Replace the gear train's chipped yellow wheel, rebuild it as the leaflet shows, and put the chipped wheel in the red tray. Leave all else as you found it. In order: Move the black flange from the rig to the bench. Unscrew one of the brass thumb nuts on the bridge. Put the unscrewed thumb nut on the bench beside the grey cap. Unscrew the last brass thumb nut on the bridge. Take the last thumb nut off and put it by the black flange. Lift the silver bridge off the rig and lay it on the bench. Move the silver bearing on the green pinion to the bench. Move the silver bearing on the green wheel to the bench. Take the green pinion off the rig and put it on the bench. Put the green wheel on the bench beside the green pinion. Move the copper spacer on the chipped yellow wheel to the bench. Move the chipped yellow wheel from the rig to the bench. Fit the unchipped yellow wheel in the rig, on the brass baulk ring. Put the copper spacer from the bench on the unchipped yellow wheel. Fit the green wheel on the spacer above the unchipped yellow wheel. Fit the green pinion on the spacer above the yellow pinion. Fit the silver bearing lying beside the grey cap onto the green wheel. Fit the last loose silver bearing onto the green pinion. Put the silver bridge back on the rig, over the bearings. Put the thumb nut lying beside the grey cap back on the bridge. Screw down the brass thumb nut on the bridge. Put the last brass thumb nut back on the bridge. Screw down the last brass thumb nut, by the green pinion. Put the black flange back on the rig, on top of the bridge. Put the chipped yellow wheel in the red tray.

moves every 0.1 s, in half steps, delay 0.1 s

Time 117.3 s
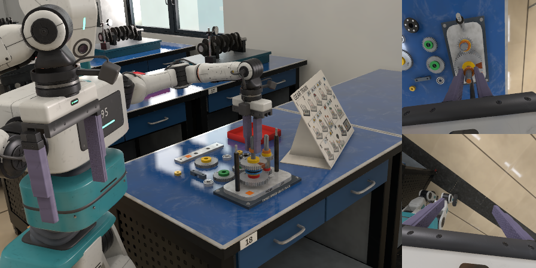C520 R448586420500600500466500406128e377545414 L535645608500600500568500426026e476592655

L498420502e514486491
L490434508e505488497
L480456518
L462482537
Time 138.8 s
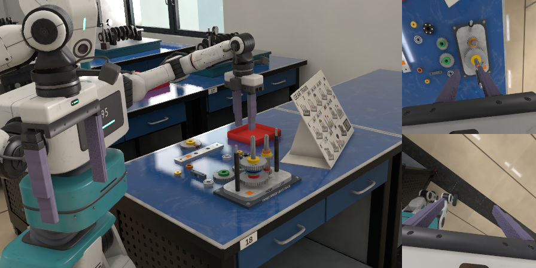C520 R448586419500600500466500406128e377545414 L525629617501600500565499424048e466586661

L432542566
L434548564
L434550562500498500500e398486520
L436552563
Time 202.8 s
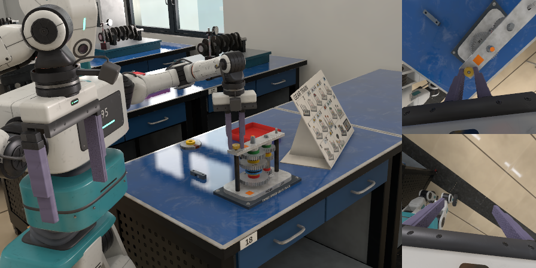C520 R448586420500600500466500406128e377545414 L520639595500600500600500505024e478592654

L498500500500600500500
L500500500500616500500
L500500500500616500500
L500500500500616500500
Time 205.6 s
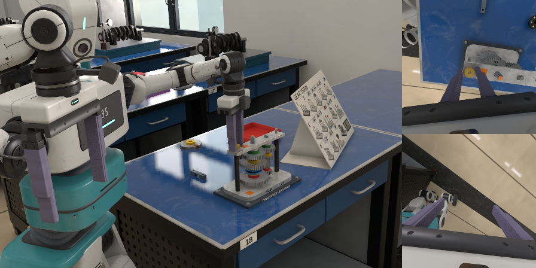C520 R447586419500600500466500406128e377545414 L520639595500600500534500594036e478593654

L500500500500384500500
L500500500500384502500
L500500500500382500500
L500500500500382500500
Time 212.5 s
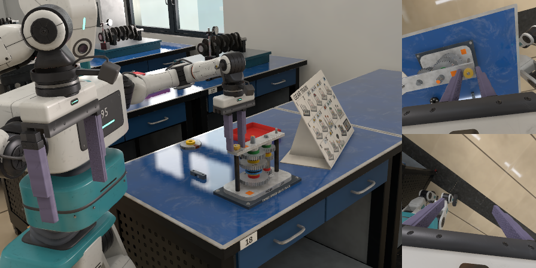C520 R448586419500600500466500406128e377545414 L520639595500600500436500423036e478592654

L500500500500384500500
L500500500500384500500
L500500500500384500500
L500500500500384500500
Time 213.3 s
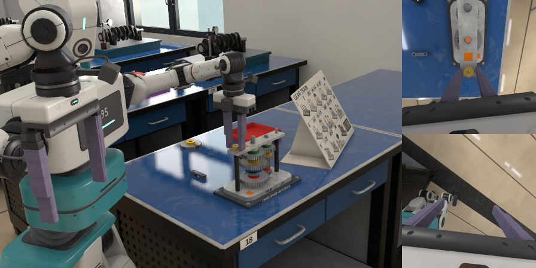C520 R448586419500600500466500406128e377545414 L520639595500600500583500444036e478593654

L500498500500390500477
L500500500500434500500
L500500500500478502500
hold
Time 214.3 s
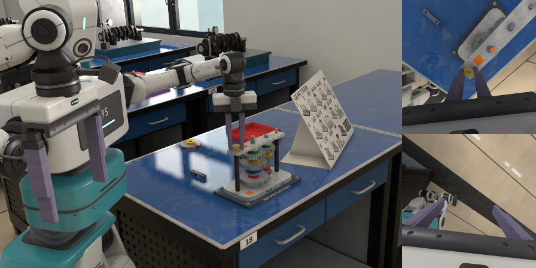C520 R448586419500600500466500406128e377545414 L520639595500600500600500505024e478592654

L498500500500616500500
L500500500500618500500
L500500498500618500500e500496502
L500500498500616500500
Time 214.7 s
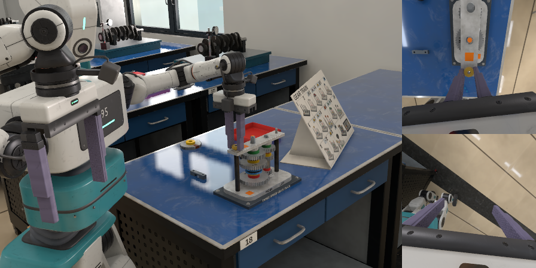C520 R448586420500600500466500406128e377545414 L520639595500600500563500423024e478592654

L500500498500616500500
L500500498500618500500
L501500496498618500500
L501500496498618500500
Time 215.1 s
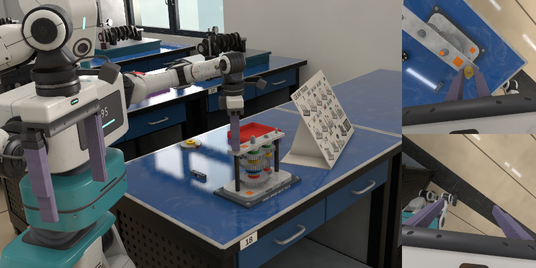C520 R448586420500600500466500406128e377545414 L520639595500600500490500400024e478592654

L501500496498618500500
L501500494498618500500
L501500494498616500500
L499500494500616500500
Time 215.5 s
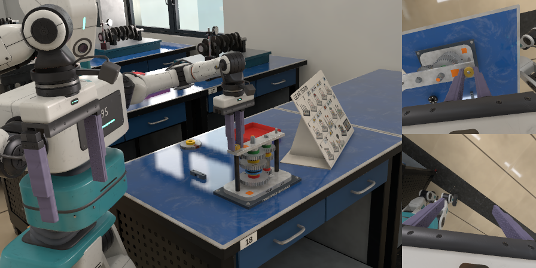C520 R448586420500600500466500406128e377545414 L520639596500600500411500455024e478593654

L499500494500618500500e500496502
L499500494498618502500
L497500493498618502500
L497500493498618502500
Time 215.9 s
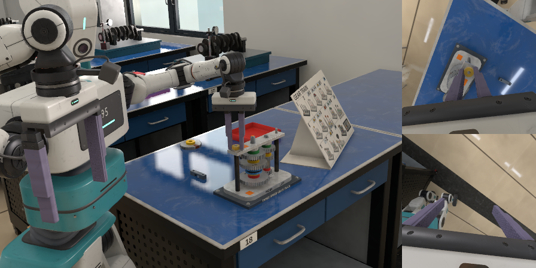C520 R448586420500600500466500406128e377545414 L520639596500600501405500531024e478592654

L497500493500618502500
L497500495500618502500
L497500495500618502500
L497500495500618502500
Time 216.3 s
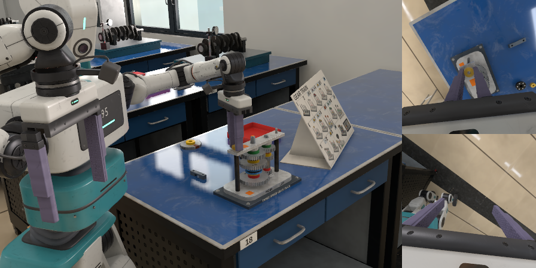C520 R448586420500600500466500406128e377545414 L520639596501600500465500594024e478593654

L497500495500618502500
L496500497500608502512
L496500497500566502500
L496500497500512500500
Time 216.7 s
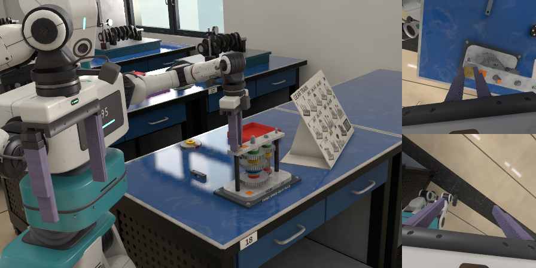C520 R448586420500600500466500406128e377545414 L520639595500600500554500584028e478593654

L498500500500452500500e497492504
L500500500500404500500
L502500500500386500500
L500502500500384500500
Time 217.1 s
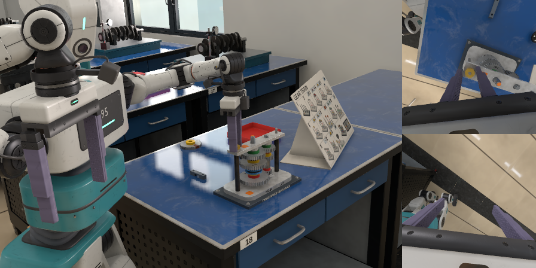C520 R448586419500600500466500406128e377545414 L520639595500600500523500597036e478592654

L500500500500382500500
L500498500500382500500
L500500500498384500500
L500500500498384500500
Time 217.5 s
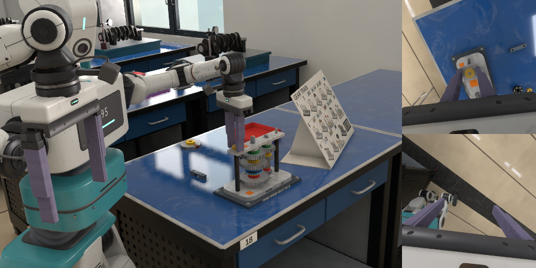C520 R448586419500600500466500406128e377545414 L520639595500600500430500571036e478593654

L500500500500384500500
L500500500500384500500
L500500500500384500500
L500500500500384500500e500492502
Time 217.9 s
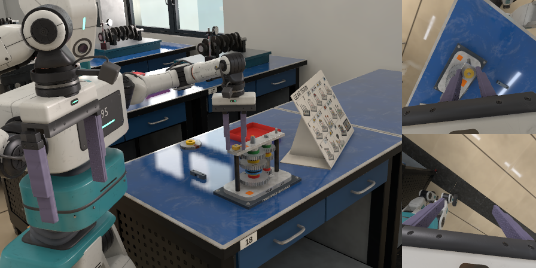C520 R448586419500600500466500406128e377545414 L520639595500600500400500490036e478593654

L500500500500382500500
L500500500500382500500
L500502500500384500500
L500500500500384500500
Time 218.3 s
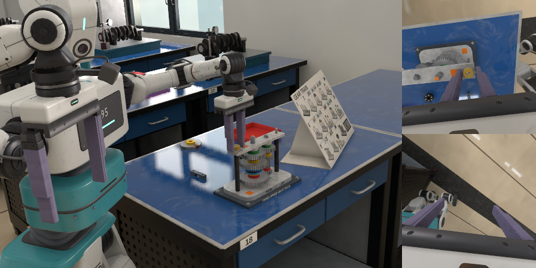C520 R448586419500600500466500406128e377545414 L520639595500600500436500423036e478592654

L500500500500384500500
L500500500500384500500
L500500500500384498500
L500500500500384498500
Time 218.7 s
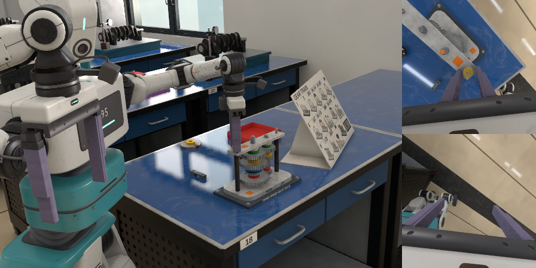C520 R448586419500600500466500406128e377545414 L520640595499600500520500402036e478592654

L500500500500382500500
L500500500500382500500
L500500500500384500500
L500500500500392500477
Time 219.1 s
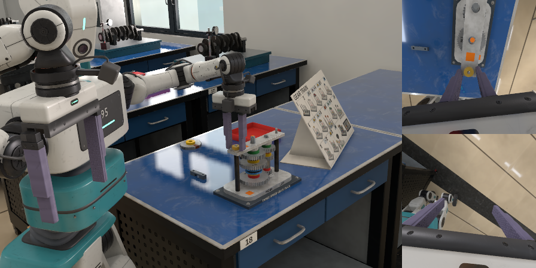C520 R448586419500600500466500406128e377545414 L520640595500600500594500465036e478593654

L500500500500434500500
L500500500500478500500
hold
L498500500500500502500
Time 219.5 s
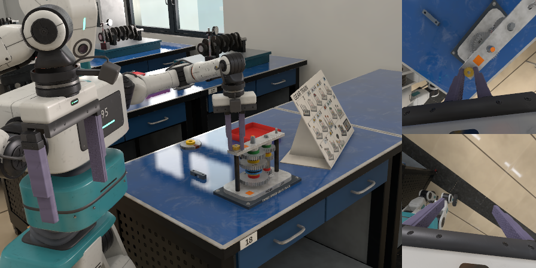C520 R448586419500600500466500406128e377545414 L520640595500600500600500505024e478593654

hold
hold
L498500500500546502500e500492502
L498500500500592502500
L498500500500606500500
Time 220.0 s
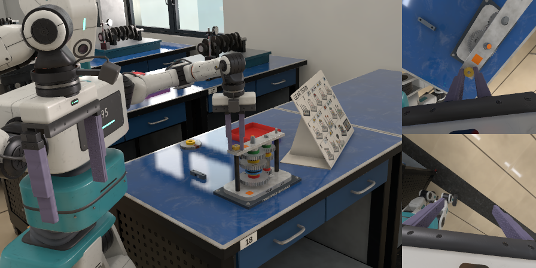C520 R448586419500600500466500406128e377545414 L520640595500600500596500471024e478592654

L500500500500606500500
L500500500500606500500
L500500498500606500500
L500500498500606500500
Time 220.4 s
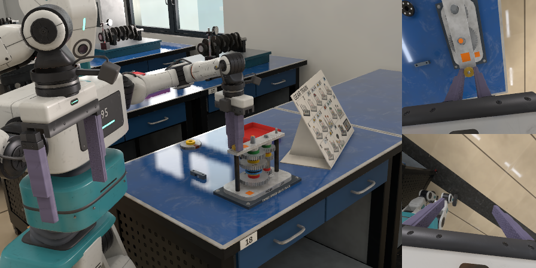C520 R447586420500600500466500406128e377545414 L520640595500600500545500411024e478592654

L500500498500608500500
L500500498500608500500
L501500496500606500500
L501500496500606500500
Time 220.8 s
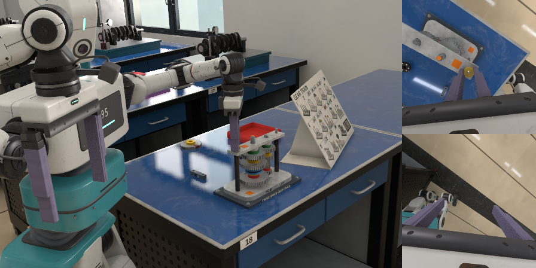C520 R448586420500600500466500406128e377545414 L520640596500600500466500406024e478593654

L501500496500608500500
L501500494500608500500
L501500494500606500500
L501500494498608500500e500494500
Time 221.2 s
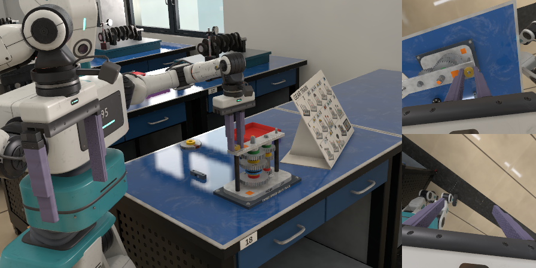C520 R448586420500600500466500406128e377545414 L520640596500600501412500452024e478593654

L499500494498604500500
L499500494498588500500
L499500494498572502500
L497500493498564502500
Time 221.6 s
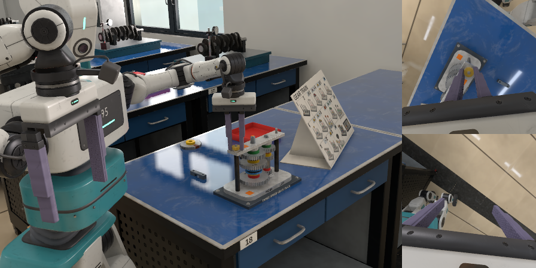C520 R448586420500600500466500406128e377545414 L520640596500600501404500527024e478592654

L497500493498560500500
L497500493500560500500
L497500493500562502500
L497500495498562502500
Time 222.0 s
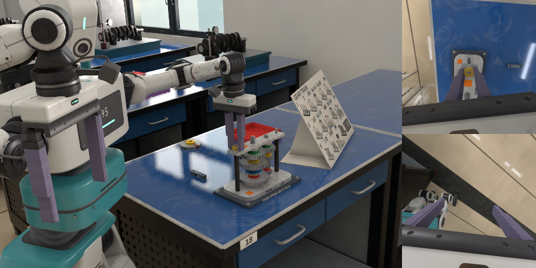C520 R448586420500600500466500406128e377545414 L520640596501600501422500563024e478593654

L497500495498558502500
L497500495500544502500
L497500495500530502500
L497500495500524500500
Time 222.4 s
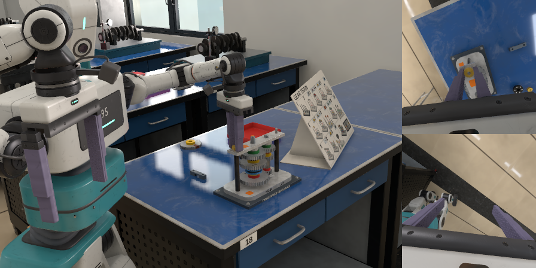C520 R448586420500600500466500406128e377545414 L520640595500600501452500588024e478593654

L499500496498522500500
L499500496498522502500
L500500500500492500500
hold
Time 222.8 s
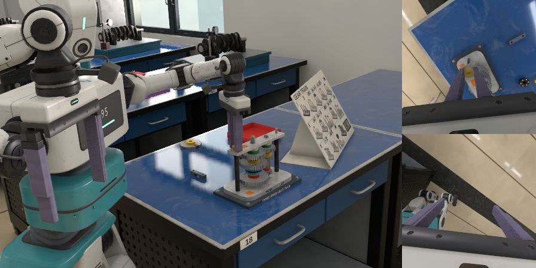C520 R448586420500600500466500406128e377545414 L520640595500600500462500593024e478593654

hold
hold
hold
L500500500500498500522
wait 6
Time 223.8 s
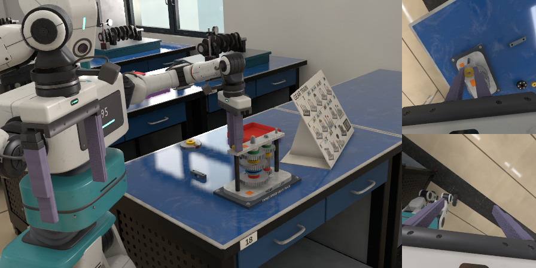C520 R448586419500600500466500406128e377545414 L520640595501600501457500590024e478593654

hold
hold
hold
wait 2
L500488500
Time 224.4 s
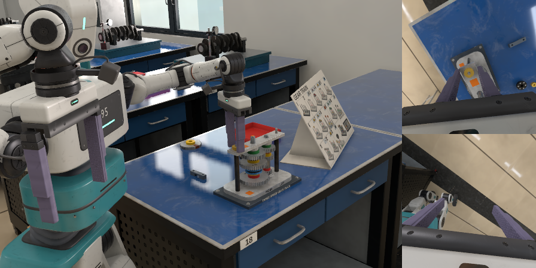C520 R448586419500600500466500406128e377545414 L520640595501600501456500590046e478593654

L500472500
L500454500500498500500
L502446509500490500500
L502458529500470500500
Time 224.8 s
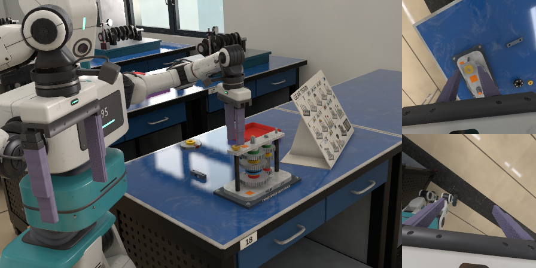C520 R448586419500600500466500406128e377545414 L520632596501600501455500589046e479592653

L505478554500448500500
L507496577500426500500
L508508591500412500500
L509514596500406500500
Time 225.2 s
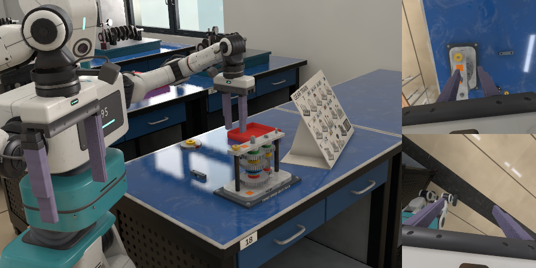C520 R448586419500600500466500406128e377545414 L521628609500600500420500560046e473589657

L510520594500406500500
L508530589500406500500
L509538587500406500500
L509542587502406498500
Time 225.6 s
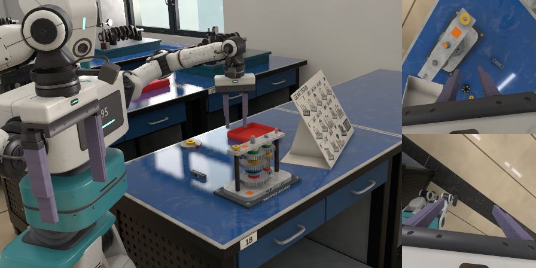C520 R448586419500600500466500406128e377545414 L523635632499600500402499482046e457583664

L507546585502406498500e463486511
L507546585500406498500e474492507
L509546586500406498500
L509546586500406498500
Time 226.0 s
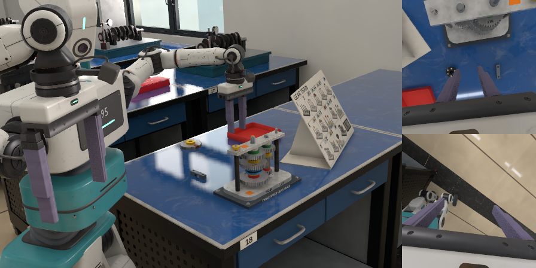C520 R448586420500600500466500406128e377545414 L524645652500600500439500421046e451580666

L508546583500406500500
L507546585502406500500
L509546586502406498500
L509548586502406498500
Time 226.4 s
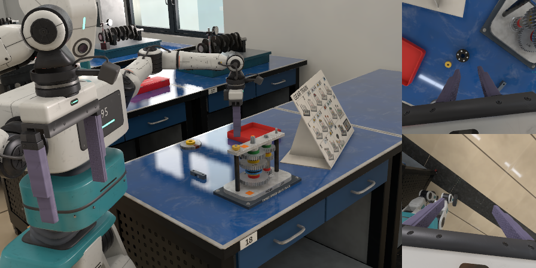C520 R448586419500600500466500406128e377545414 L526656671499600500507500400046e452580666

L508552581502410498500
L507560565502426498500
L505564546502448498500
L505552526502472498500
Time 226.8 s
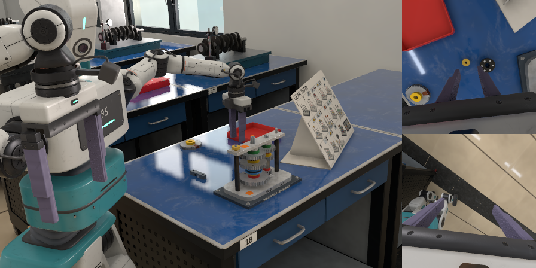C520 R448586420500600500466500406128e377545414 L527669685500600500560500420046e457583664

L502534509500490500500
L500516502500498500500
hold
hold
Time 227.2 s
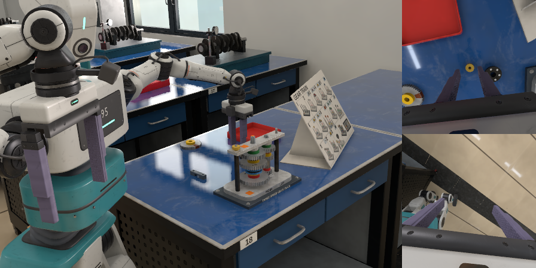C520 R448586419500600500466500406128e377545414 L527673687500600500564500423046e459585664

hold
L502508498500500500490
L502518498
L502528498
L502532500
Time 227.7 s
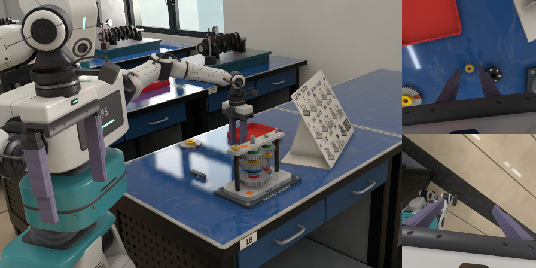C520 R448586419500600500466500406128e377545414 L527676686500600500564500423046e460586664

L502526500
L500516500
L500510500
hold
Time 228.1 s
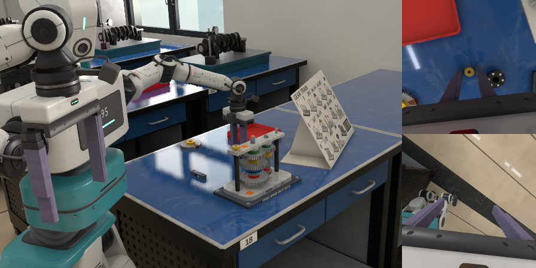C520 R448586419500600500466500406128e377545414 L528681686500600500564500423036e461587663

L500502500
L500500500500500500477
hold
hold
hold
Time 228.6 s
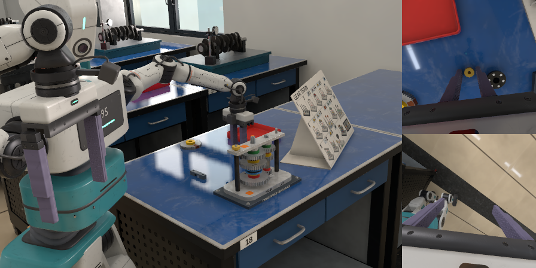C520 R448586419500600500466500406128e377545414 L528681686500600500564500423036e461587663

hold
hold
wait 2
L500488500
L500474500
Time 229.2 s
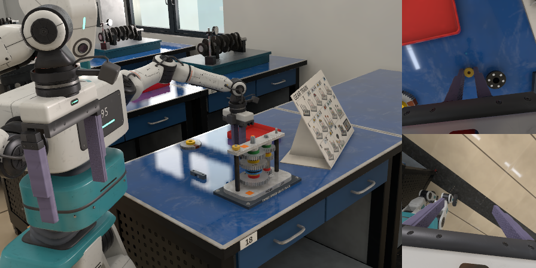C520 R448586420500600500466500406128e377545414 L528681686500600500564500423024e461587663

L500450498
L501428494500496500500
L508418479500484500500
L518418463500470500500
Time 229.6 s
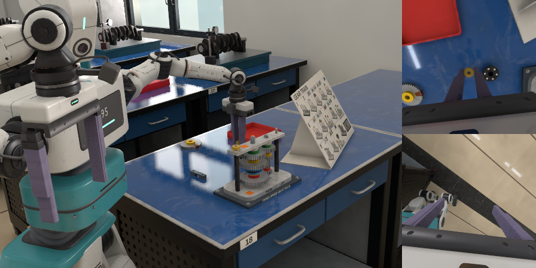C520 R448586420500600500466500406128e377545414 L528669685500600500566500425024e458584664

L525424446500456500500
L530432435500448500500
L532440431500444502500
L533442429498442502500
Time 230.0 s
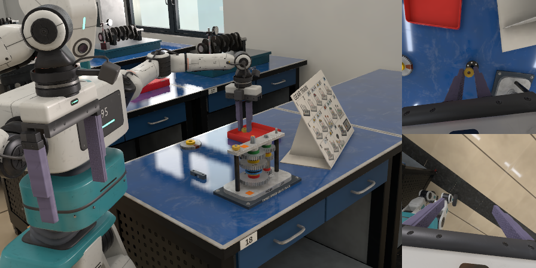C520 R447586419500600500466500406128e377545414 L535650671500600501590500457024e460584663

L533442427498440500500
L533440427500440500500
L533442427500442500500
L535444427500442500500e557512469
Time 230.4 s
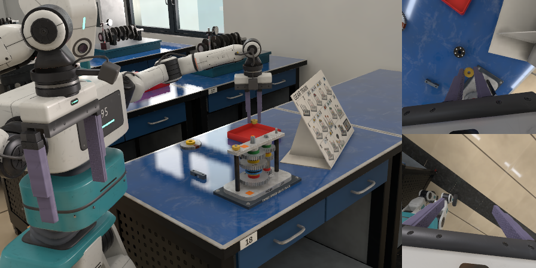C520 R448586419500600500466500406128e377545414 L543637655501600500600499501024e470589659

L536452424500440502500e563506462
L539462418500440500500
L539476416500442500500
L537490420500446500500
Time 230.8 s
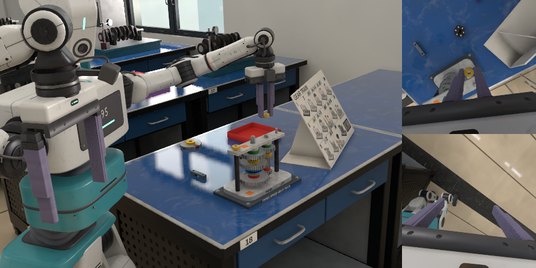C520 R448586419500600500466500406128e377545414 L551629637500600501589500545024e483590650

L528506440500458500500
L518520461498474500500
L508530481498488500500
L503532495
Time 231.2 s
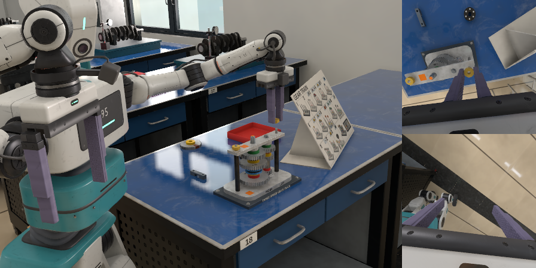C520 R448586419500600500466500406128e377545414 L556632628500600500577500563024e489592645

L500526500
L500518500
L500512500
L500512502500500500500
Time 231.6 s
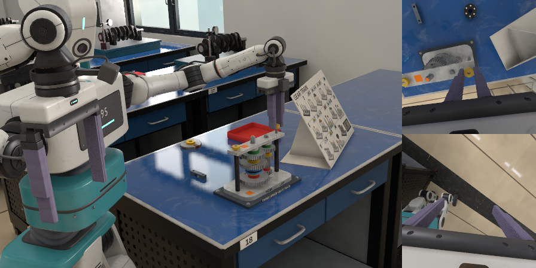C520 R447586419500600500466500406128e377545414 L556635628501600500577499564024e488593646

hold
hold
L500506500
L500500500
L500494500
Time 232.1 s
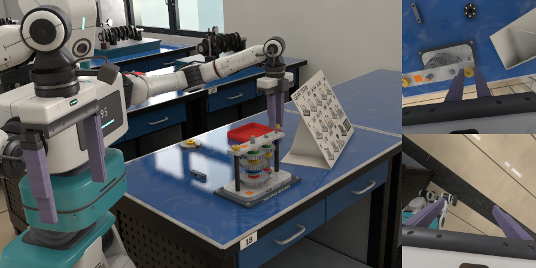C520 R447586419500600500466500406128e377545414 L556635628501600500577499564024e487593646

L500488500
hold
hold
hold
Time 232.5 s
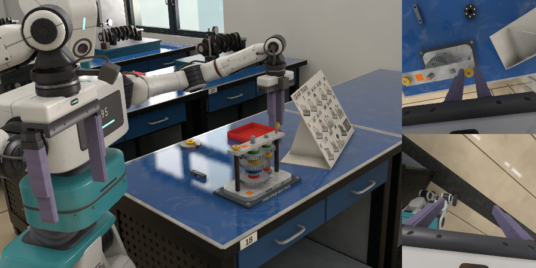C520 R448586419500600500466500406128e377545414 L556634628500600500577500564024e488593646

L500504502
L500510502
L500514502
L500512500
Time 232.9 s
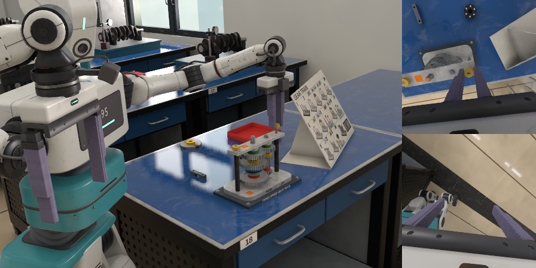C520 R448586419500600500466500406128e377545414 L556635628500600500577500563024e487593646

L500510500
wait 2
L500504500
L500498500
L500494500
